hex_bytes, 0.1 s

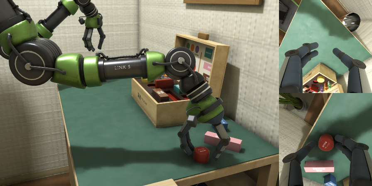R 162 371 578, 3 100 -2, -86 3 50, 49, tips 0 -34 145, 12 32 147, -12 32 147. L -206 206 1197, 0 100 0, 58 0 82, 36, tips 0 27 145, 12 -26 146, -12 -26 146. Base. Camera 397, 0 34 94, 100 0 0

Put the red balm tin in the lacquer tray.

800800800800800800A888008368008007C48058007B97FF800800800800800800B59800800800800800800800800800800800800
